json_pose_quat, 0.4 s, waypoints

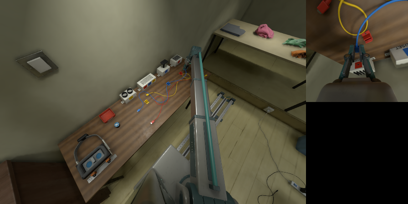R 833 577 60, 12 22 -97, -87 49 0, 12. Base. Camera 4 218 768, 37 37 -85, 70 -71 0
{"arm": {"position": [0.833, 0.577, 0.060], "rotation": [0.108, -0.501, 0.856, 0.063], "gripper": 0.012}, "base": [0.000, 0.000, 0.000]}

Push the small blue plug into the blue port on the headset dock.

{"arm": {"position": [0.697, 0.630, 0.052], "rotation": [0.093, -0.686, 0.716, 0.084], "gripper": 0.000}}
